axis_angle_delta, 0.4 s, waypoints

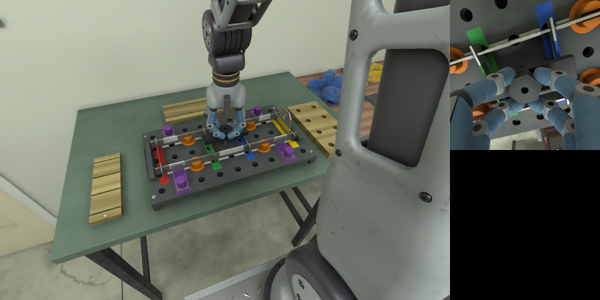R 712 10 67, 0 0 -100, -29 -96 0, 19, tips 19 -18 146, 18 17 146, -18 11 144, -18 -8 144. Camera 300 163 461, 64 -23 -73, -34 -94 0

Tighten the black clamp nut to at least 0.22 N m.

position: 0.4 -0.1 0.3; rotation: -0.03 0.26 -0.97 1.4; gripper: 2.2; thumb: 0.0 -0.1 0.0; index: 0.0 0.1 0.0; middle: 0.0 0.1 0.0; ring: 0.0 -0.1 0.0
